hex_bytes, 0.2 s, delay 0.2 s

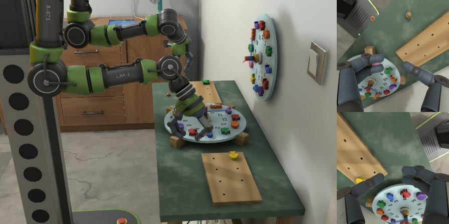R 61 641 1103, 1 100 0, -91 1 42, 34, tips 0 -26 130, 12 25 131, -12 25 131. L 46 586 1523, 1 100 0, 67 -1 74, 35, tips 0 26 130, 12 -25 130, -12 -25 130. Base. Camera 728, 0 44 90, 100 1 0

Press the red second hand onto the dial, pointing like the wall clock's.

800800800800800800BAB80080080080080080080080080088083B8438057F9801B8F800800800800800800800800800800800800
